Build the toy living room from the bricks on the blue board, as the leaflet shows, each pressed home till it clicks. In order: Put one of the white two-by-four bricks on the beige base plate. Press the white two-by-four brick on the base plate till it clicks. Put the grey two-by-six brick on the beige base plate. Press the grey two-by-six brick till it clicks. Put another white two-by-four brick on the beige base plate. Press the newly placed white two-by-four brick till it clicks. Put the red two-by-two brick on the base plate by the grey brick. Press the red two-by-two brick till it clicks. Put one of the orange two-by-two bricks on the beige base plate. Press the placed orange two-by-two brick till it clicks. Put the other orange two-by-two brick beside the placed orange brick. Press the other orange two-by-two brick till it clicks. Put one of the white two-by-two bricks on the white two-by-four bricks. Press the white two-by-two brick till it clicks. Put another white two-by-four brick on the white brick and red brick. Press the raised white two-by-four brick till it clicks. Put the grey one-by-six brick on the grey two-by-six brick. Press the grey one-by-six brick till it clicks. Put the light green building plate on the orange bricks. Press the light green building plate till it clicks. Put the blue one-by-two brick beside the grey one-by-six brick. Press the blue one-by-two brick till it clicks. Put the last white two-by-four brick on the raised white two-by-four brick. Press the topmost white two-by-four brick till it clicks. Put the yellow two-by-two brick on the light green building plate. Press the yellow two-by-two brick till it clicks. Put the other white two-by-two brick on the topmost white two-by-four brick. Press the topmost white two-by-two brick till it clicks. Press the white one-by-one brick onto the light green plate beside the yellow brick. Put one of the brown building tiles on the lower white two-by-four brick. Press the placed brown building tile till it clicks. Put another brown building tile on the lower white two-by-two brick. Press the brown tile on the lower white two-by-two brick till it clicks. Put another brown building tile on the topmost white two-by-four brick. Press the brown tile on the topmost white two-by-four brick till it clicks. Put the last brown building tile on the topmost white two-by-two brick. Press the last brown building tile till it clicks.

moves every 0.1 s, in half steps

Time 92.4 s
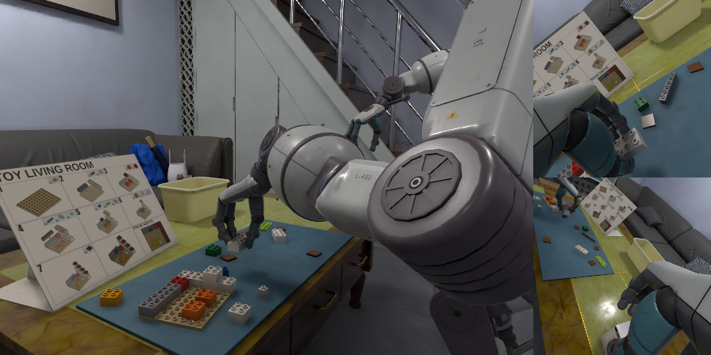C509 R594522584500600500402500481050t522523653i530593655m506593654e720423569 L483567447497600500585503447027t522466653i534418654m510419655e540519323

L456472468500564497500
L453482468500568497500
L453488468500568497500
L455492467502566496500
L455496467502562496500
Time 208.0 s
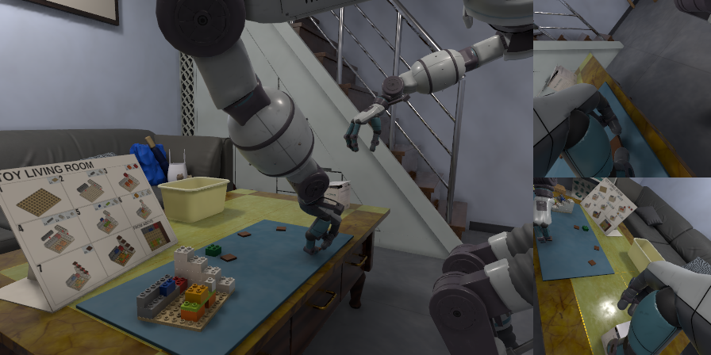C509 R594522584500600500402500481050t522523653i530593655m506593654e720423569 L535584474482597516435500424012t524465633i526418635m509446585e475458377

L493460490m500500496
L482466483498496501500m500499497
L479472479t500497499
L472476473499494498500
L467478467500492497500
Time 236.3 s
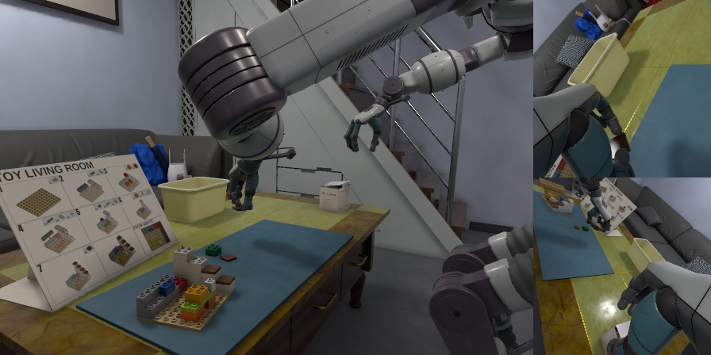C509 R594522585500600500402500481050t522523653i530593655m506593654e720423569 L480563498487599491546498411013t524466633i526420635m509445582e487487369

L474482379500536490500m500499497e492428373
L472492371500538490500t501494498i501506498e498422371
L470494372501538492500t500493497i501507497e504420379
L472500371501540492500e509420390
L470498372501540492500t500492497
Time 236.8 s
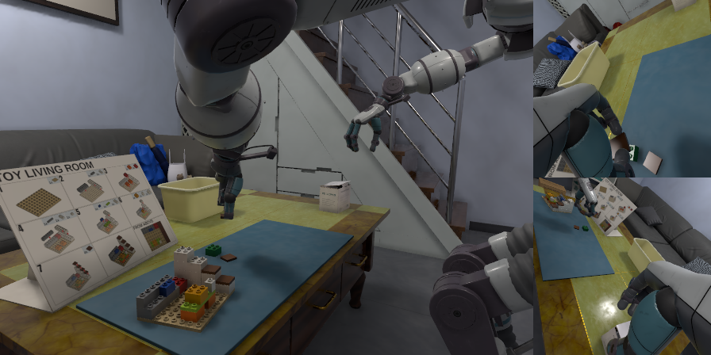C509 R594522584500600500402500481050t522523653i530593655m506593654e720423569 L474561466491599496513497401014t524466633i526420635m509444579e487469338

L472498378501536492500
L474500387501534492500e517436429
L475502391501532492500e520450440
L474506394502532493500e525464443
L479510406501530494500
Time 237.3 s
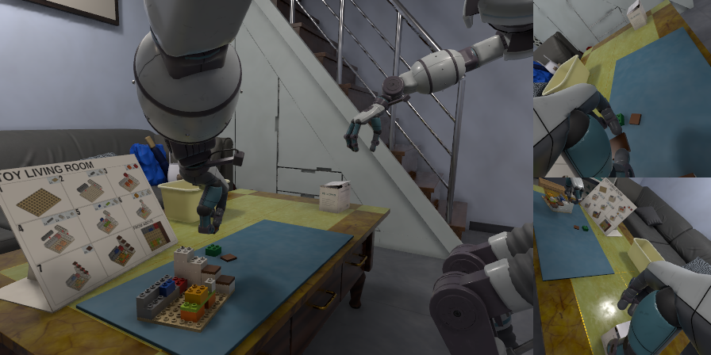C509 R594522584500600500402500481050t522523653i530593655m506593654e720423569 L468561438494600500484499401013t524466633i526420635m509444579e493454319

L483512425501524494500
L488518444499518496500
L489526453500514497500
L492530466499510498500t501494498
L494534479499506498500i501506498m500500499
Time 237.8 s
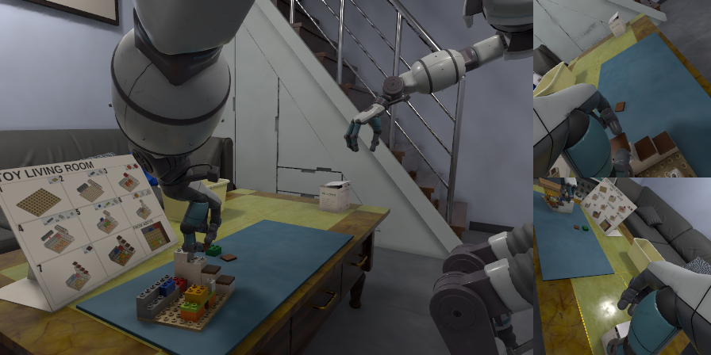C509 R594522584500600500402500481050t522523653i530593655m506593654e720423569 L465567426497600501471500404014t524466634i526420635m509444579e497455314

L500528493t501496499i501504499
Lm500501501
Lm500501502
Lm500501503
hold
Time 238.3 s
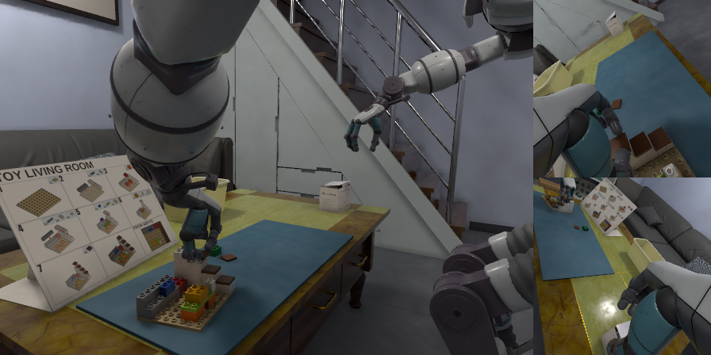C509 R594522584500600500402500481050t522523653i530593655m506593654e720423569 L465570425497600501470500405013t524466634i527420636m509445581e497456315

L498502501499498498500
L492506506498496494500
L488508507499492488500
L489508506497494490500
L496508501
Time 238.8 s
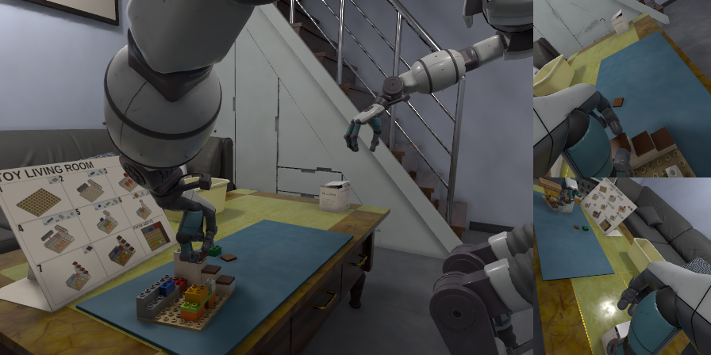C509 R594522584500600500402500481050t522523653i530593655m506593654e720423569 L464571426503600499474500404013t524466634i527420636m509445581e495458317

L500508500500500500500
L502510499
L504508499
Li500504498
L502506503t500495498m500499499
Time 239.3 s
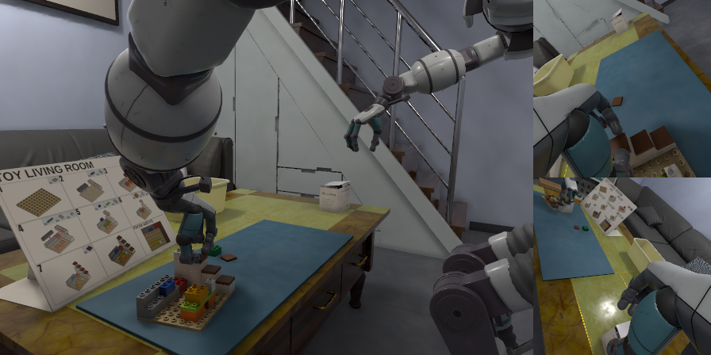C509 R594522584500600500402500481050t522523653i530593655m506593654e720423569 L464572426503600500474500403013t524466634i526420635m509445581e495459317

L499506506t501494498i500505498m500499498e493498508
L497506502i501506498
L496504498t501493497
L498504494t500492497i501507498m500500499
L501504494t500494498i501505498
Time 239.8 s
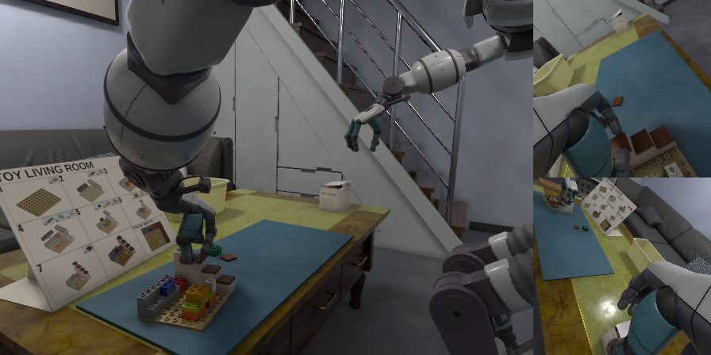C509 R594522584500600500402500481050t522523653i530593655m506593654e720424569 L464572426503600500474500404013t525466634i526420635m509444579e495458318

L500502497t500499500i500502500
L500500500t500501500i500500499m500500501
Li500499500
L500500500t500502500
Lt500502500i500498500
L500496500t500504500i499496500
L500486500i499496500
